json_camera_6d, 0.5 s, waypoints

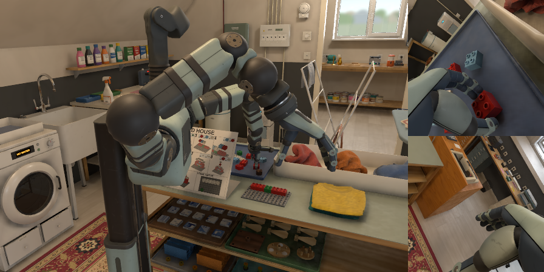R 202 54 649, 2 95 31, 99 2 -12, 81, tips 13 -10 103, 18 89 104, 3 90 105, -11 90 102. L 276 152 1679, 1 95 31, -20 31 -93, 41, tips 13 -12 104, 20 -66 105, 5 -66 105, -8 -34 55. Base. Camera 701, -2 -95 -31
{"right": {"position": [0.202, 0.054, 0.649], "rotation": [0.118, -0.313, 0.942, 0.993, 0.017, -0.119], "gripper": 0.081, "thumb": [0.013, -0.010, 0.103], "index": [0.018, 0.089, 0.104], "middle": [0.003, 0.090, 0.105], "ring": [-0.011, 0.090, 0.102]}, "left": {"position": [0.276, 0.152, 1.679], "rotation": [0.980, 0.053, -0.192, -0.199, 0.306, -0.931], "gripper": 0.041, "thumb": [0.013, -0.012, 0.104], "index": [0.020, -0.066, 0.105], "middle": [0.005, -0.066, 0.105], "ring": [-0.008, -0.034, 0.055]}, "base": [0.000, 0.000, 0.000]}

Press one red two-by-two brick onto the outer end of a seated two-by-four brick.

{"right": {"position": [0.202, 0.054, 0.650], "rotation": [0.117, -0.312, 0.943, 0.993, 0.016, -0.118], "gripper": 0.081, "thumb": [0.013, -0.010, 0.103], "index": [0.018, 0.089, 0.104], "middle": [0.003, 0.090, 0.105], "ring": [-0.011, 0.090, 0.102]}, "left": {"position": [0.276, 0.152, 1.679], "rotation": [0.980, 0.063, -0.189, -0.199, 0.306, -0.931], "gripper": 0.026, "thumb": [0.013, -0.019, 0.104], "index": [0.020, -0.056, 0.105], "middle": [0.005, -0.056, 0.105], "ring": [-0.008, -0.034, 0.055]}, "base": [0.000, 0.000, 0.000]}
